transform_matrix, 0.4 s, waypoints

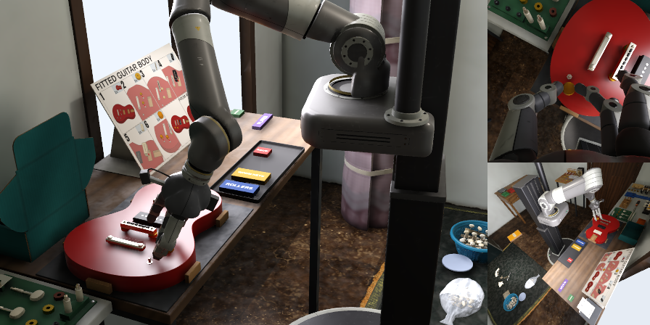R 416 385 94, 44 12 -89, 27 -96 0, 20, tips 0 -22 176, 30 95 176, 0 21 178, -30 95 176. Base. Camera -62 1448 855, 24 -86 -45, -97 -25 -3
matrix: 0.858 0.265 0.439 0.416 0.235 -0.964 0.122 0.385 0.456 -0.001 -0.890 0.094; gripper: 0.020; thumb: 0.000 -0.022 0.176; index: 0.030 0.095 0.176; middle: 0.000 0.021 0.178; ring: -0.030 0.095 0.176
base: 0.000 0.000 0.000

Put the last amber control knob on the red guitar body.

matrix: 0.859 0.264 0.440 0.416 0.234 -0.965 0.121 0.384 0.456 -0.001 -0.890 0.093; gripper: 0.005; thumb: 0.000 -0.013 0.173; index: 0.030 0.096 0.176; middle: 0.000 0.006 0.173
